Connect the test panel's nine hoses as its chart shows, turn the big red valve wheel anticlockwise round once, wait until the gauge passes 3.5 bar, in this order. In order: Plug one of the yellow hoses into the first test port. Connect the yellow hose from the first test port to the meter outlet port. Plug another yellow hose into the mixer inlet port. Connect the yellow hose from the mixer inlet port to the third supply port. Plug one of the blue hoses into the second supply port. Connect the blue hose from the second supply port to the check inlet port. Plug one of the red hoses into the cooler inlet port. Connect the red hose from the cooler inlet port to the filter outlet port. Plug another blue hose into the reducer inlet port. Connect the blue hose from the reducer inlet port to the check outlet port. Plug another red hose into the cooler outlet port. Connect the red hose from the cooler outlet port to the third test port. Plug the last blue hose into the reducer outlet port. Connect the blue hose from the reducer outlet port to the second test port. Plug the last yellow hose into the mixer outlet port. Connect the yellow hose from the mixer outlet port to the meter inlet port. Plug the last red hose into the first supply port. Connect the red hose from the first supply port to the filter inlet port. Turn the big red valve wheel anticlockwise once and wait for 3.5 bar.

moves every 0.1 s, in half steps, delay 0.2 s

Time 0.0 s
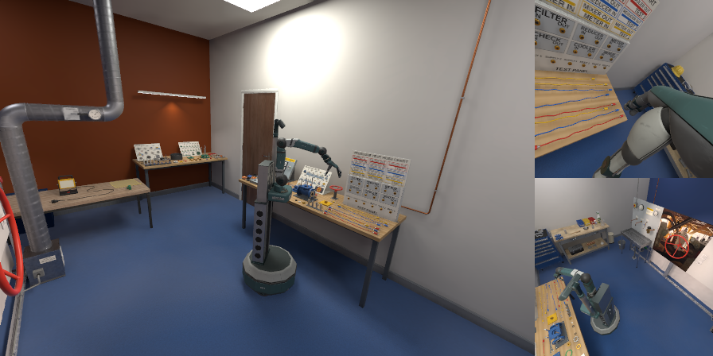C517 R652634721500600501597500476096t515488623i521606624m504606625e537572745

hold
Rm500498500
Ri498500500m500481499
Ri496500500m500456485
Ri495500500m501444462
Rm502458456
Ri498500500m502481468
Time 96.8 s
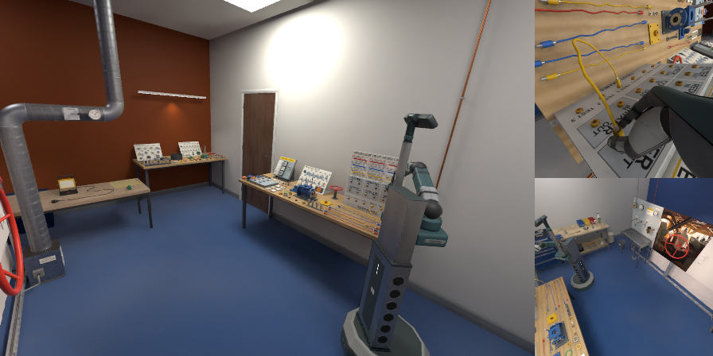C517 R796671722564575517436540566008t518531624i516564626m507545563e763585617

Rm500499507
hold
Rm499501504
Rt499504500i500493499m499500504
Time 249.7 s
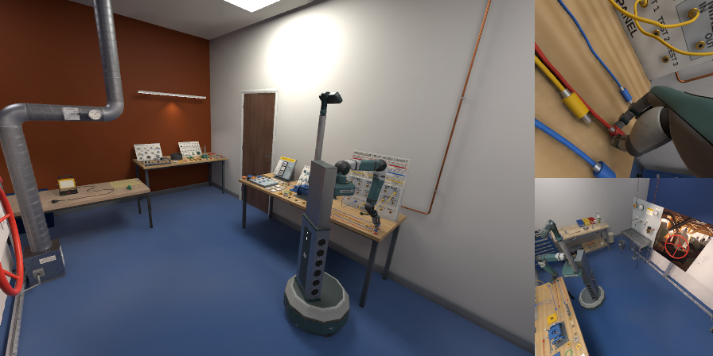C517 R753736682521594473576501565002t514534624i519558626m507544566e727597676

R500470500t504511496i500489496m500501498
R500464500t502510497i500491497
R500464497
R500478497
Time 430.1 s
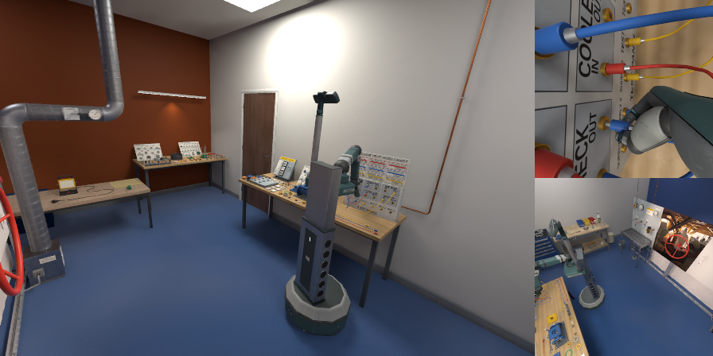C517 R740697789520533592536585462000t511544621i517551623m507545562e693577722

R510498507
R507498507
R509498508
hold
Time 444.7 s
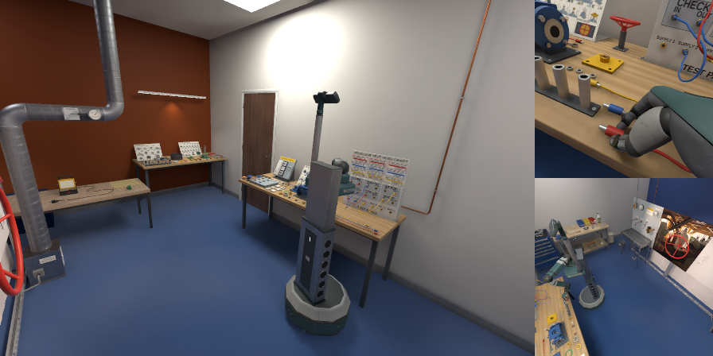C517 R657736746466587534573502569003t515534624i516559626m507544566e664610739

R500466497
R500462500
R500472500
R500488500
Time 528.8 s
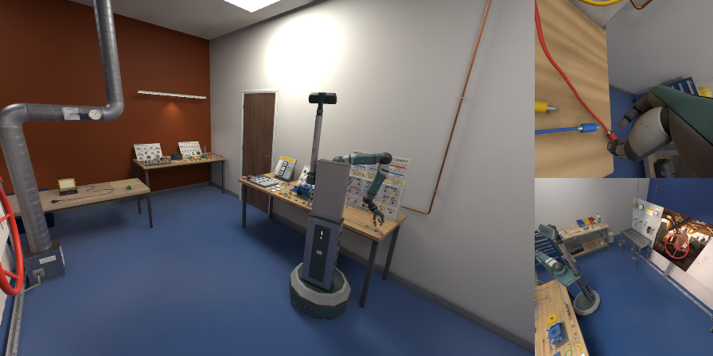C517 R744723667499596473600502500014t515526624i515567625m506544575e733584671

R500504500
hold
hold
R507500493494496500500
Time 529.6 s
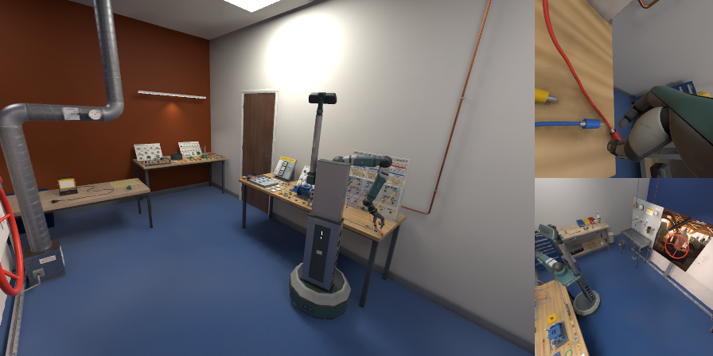C517 R746727664500595468600501505014t515526624i515567625m506544575e733588670

R522532471
R515534481500502500500
R510530490500502500500
R504522496
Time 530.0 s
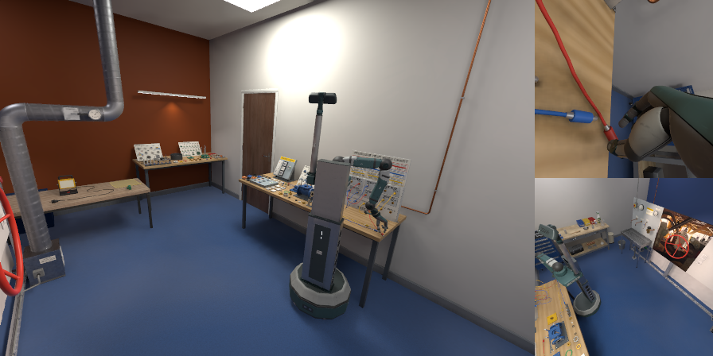C517 R751732658501593464600502507014t515526624i515567625m506544575e733593667

R501516499
hold
hold
Rt500501500
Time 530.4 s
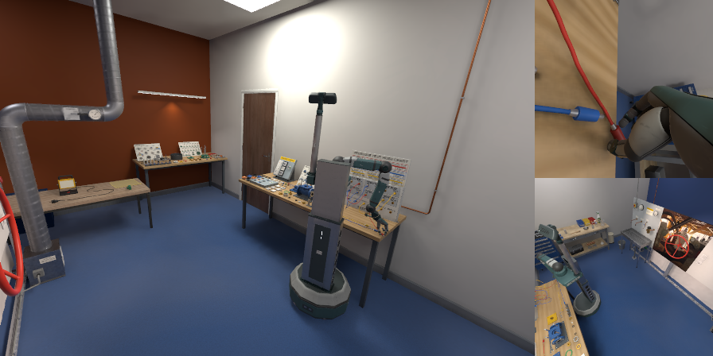C517 R752737657501593464600502507014t515526624i515567625m506544575e733598667

hold
Rt500505500i500496500
hold
Rt500505500i500496500
Rt500505500i500495500
Rt500505500
Rt501505500i501495500
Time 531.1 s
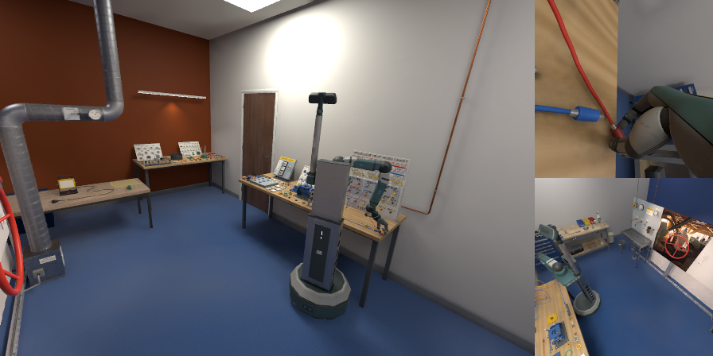C517 R752737657501593464600502507008t515531624i515563625m506544575e733598667

Rt501503499i501497499m500500499
Rt502510496i502490496m500500497
Rt502517493i502483493
Rt502514496i502488496m500500497
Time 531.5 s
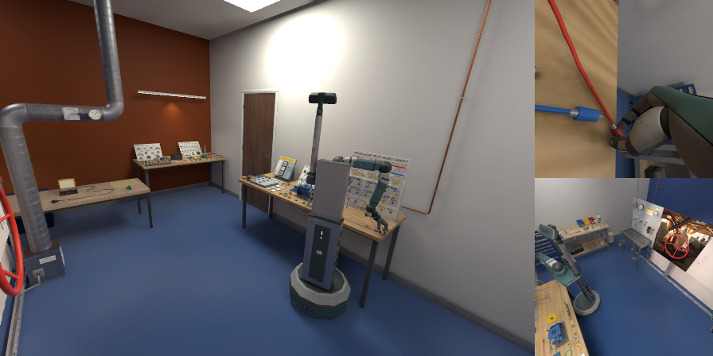C517 R752737657501593464600502507004t515533625i516561626m506544574e733598667

Rt501508498i501493498m500500497
Rm500500497
Rt501507498m500500497
Rm500500497
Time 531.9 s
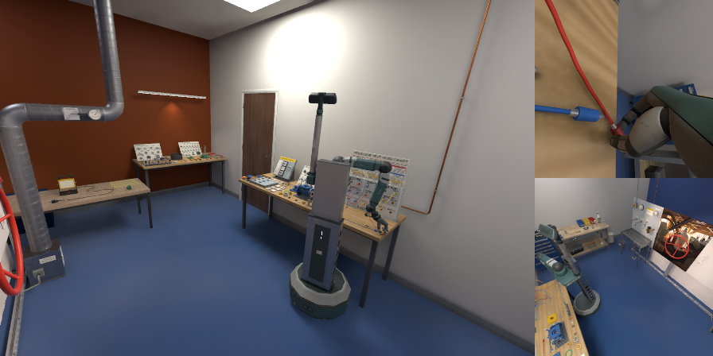C517 R752737657501593464600502507003t515534624i516560625m506544570e733598667

hold
Rm500500497
R500498500
R500494500m500500497
R500490500
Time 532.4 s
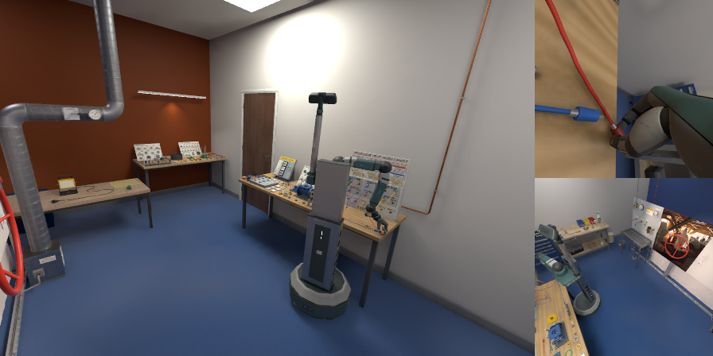C517 R752737657501593464600502507004t515534624i516560625m507544566e733598667

R500480500
R500470500m500501498
R499464501
R500464500
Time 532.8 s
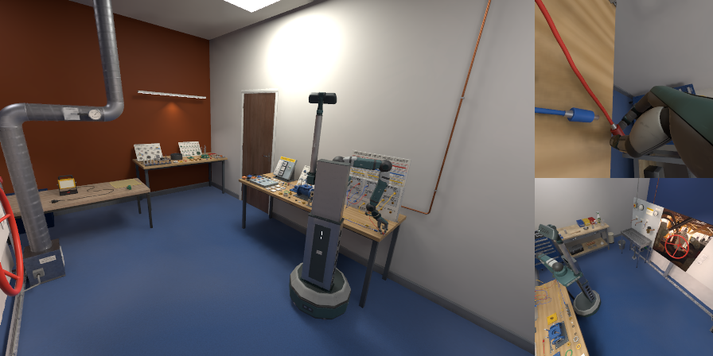C517 R752733657501593464600502507004t515534624i516560625m507544564e733596667

R500478500
hold
hold
hold
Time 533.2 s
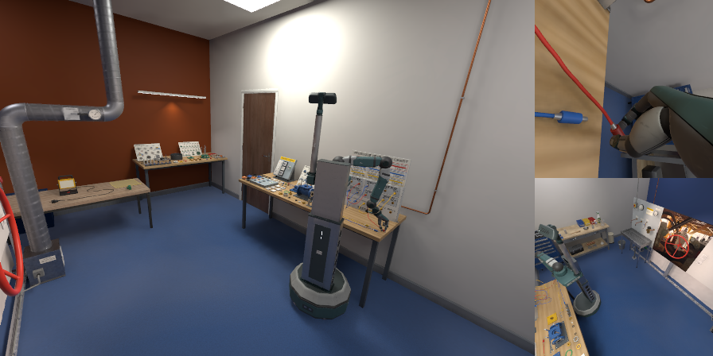C517 R752728657501593464600502507004t515534624i516560625m507545562e732589667

hold
R496486504
R492470509500498500500
R485454516
R483442523499494501500
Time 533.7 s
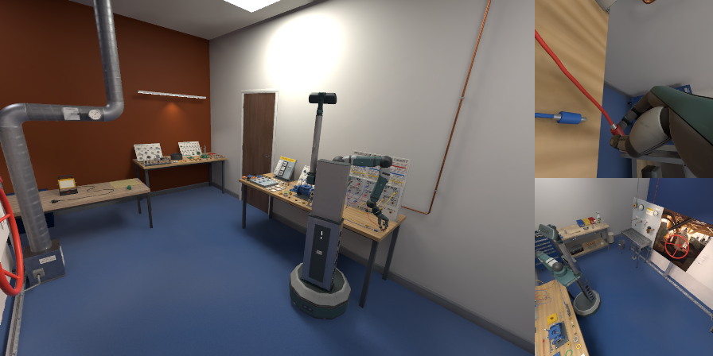C517 R752725658501593464600502507004t515534624i516560625m507545562e732588667

R491432536492480506500t501509497i501492497
R501428545486468509500t502511497i502490497
R512438548482460513500t502513496i502488496
R519452546480454514500t502515495i502486495
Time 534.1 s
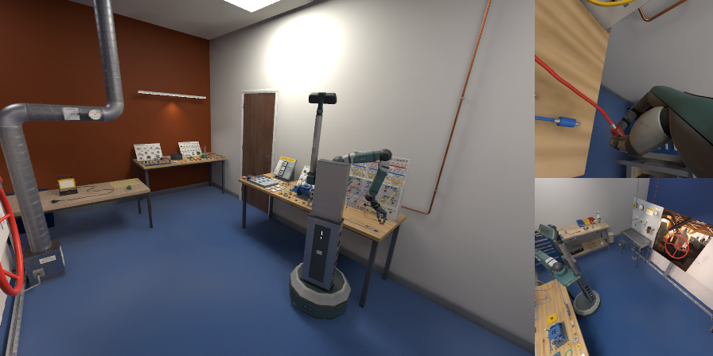C517 R749712664503592460598505518004t515534624i516560625m507545562e730576671

R522460546479454513500t502512496i502488496
R523460548479454513500t501507498i501493498
R522460546480454512500
R521460548479454510500t501508498i501491498
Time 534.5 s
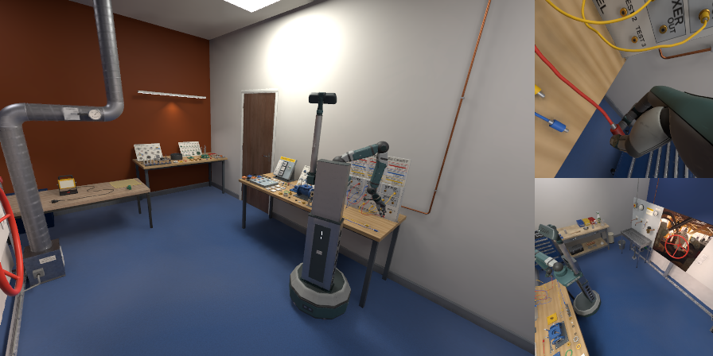C517 R753701673510585448586519548003t515534624i516560625m507545562e728562682

R521460548479452510500t501507498i501492498
R522460546479452510500t501508497i501491497
R522458546480454509500t501508498i501492497
R522458546479454507500t501510497i501491497
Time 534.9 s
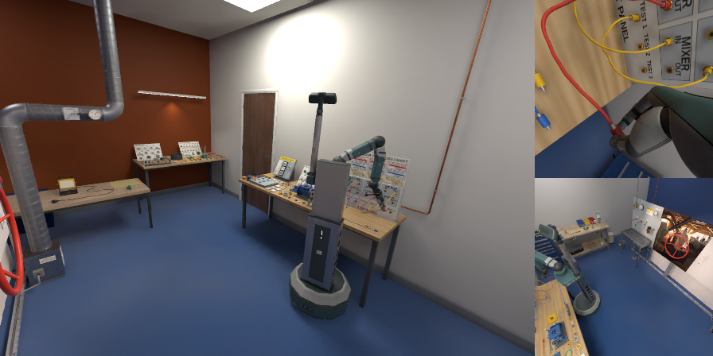C517 R758692683524577441562535570004t515534624i516560625m507545562e724553692

R522458546479452507500t502512496i502489496
R522458546479452507500t502514496i502487496
R522458546480454506500t502516495i503485495
R522456546480454506500t502517494i503484494
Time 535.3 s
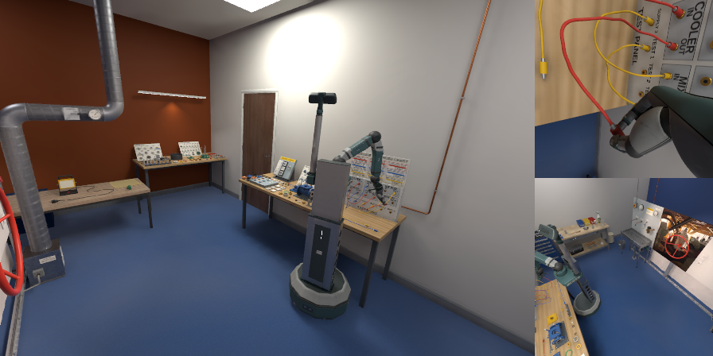C517 R764682693541569441532550580004t515534624i516559625m507545562e718545699

R523456545480452506500t502518494i503482493
R523456545480452506500
R523456545480452506500
R523456545480452506500
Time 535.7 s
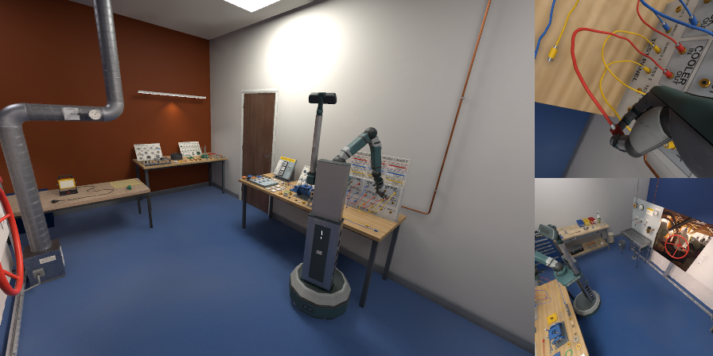C517 R770671704561562450496565576003t515535624i516559625m507545562e709537706

R525454546482452505500
R525456546480452503500
R523462545480452503500
R526476542483454503500
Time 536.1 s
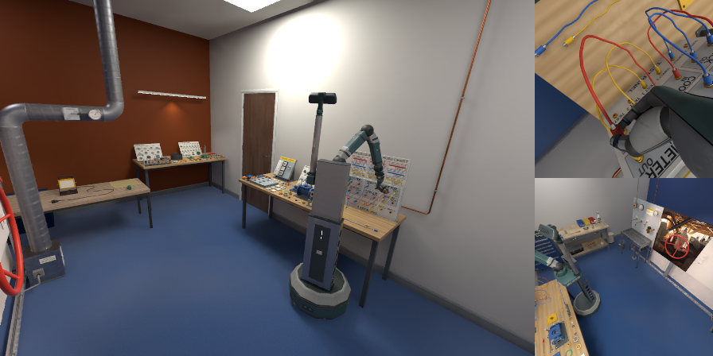C517 R775662713573558464472574561003t515535624i516559625m507545562e705533708

R519524532487466502500
R510576518493482502500
R506604508497492500500
R501610504
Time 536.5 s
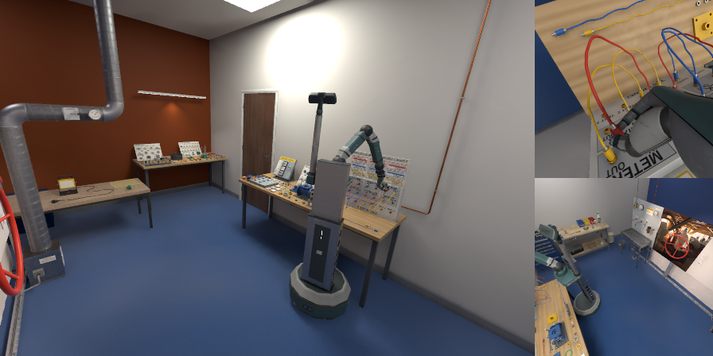C517 R780666722580556481454579541003t515535624i516559625m507545562e709537713

R497612500500500500500
R497614500
R499612501
R497608503
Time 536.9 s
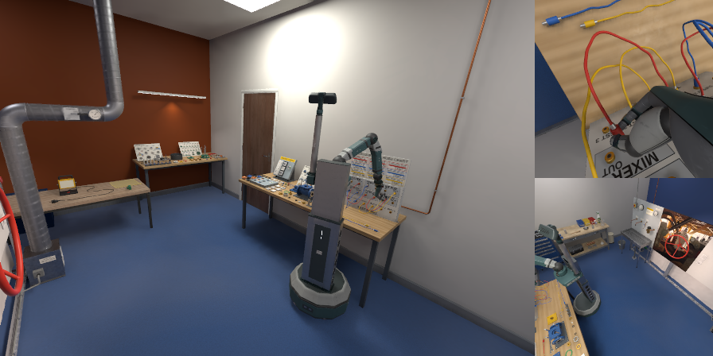C517 R781690722581556482454579540003t515535624i516559625m507545562e723555716

R496594501
R496576501
R499556501
R501538501t502516494i503484494
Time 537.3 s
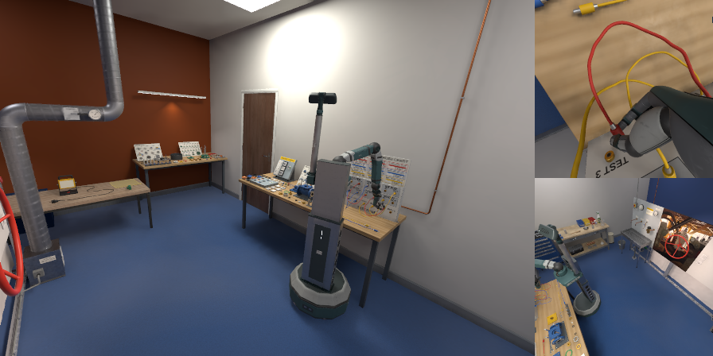C517 R780709722581556481454579540003t515535624i516559625m507545562e730569718

R509520506t501510497i501490497
R517508511500498500500t501508498i501492498
R526504514
R531504511
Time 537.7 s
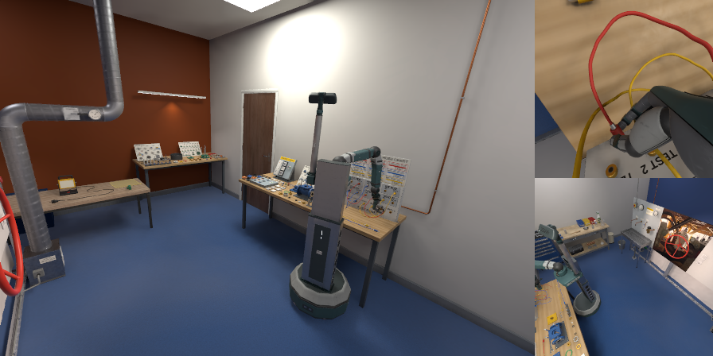C517 R782716723581556482454579540003t515534624i516560625m507545562e733577719

R532504498500502500500i501490497
R529504484500504500500
R525506480500506500500
R522504480500506500500
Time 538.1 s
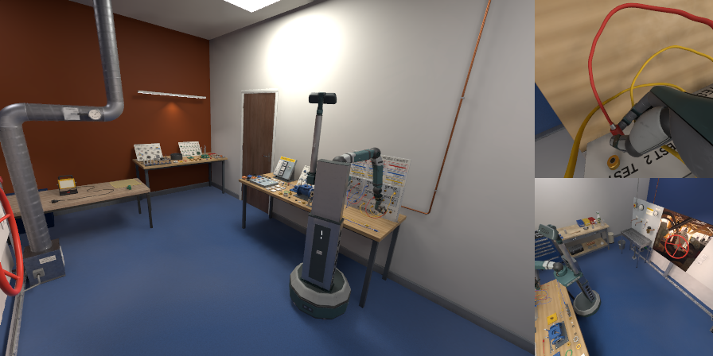C517 R788717724581556481454579540004t515534624i516560626m507545562e734580719

R520502483500504500500
R515502487
R508504491500502500500t501511497i502490497
Rt501510497
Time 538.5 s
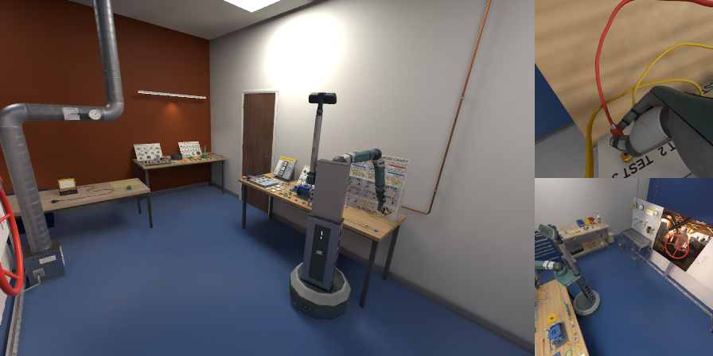C517 R793718720580556479455579541004t515534624i516560626m507545562e735582717

Rt501511497
Rt502512496i502488496
Rt502514496i502486495
R501500499t502516495i502484494
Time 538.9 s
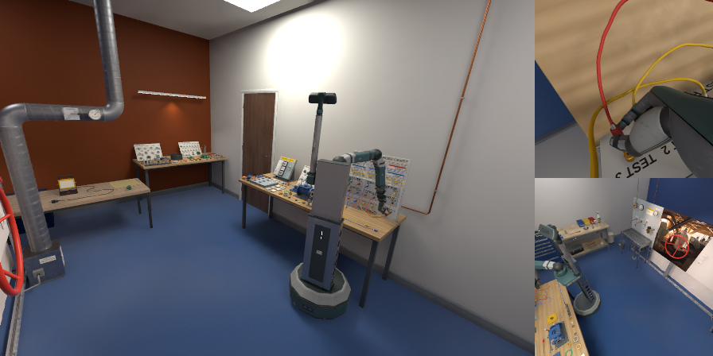C517 R793718720580556478455579542004t515534624i516560626m507545562e735583716

Rt502518494i503482493
Rt502520493i503480492
Rt501514495i502486495
Rt501509497i501491497
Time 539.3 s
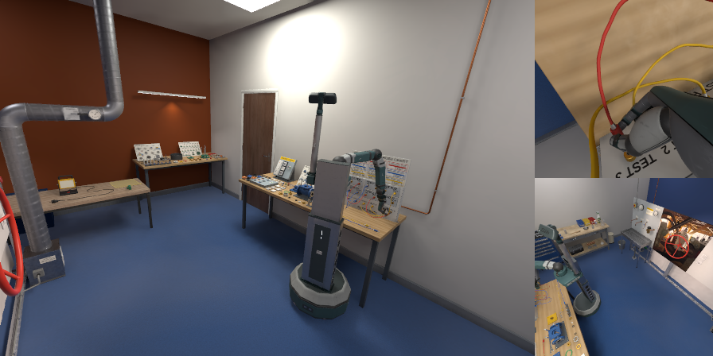C517 R793718720580556478455579542003t515535624i516559625m507545562e735582716

hold
hold
R504500504
R506498508
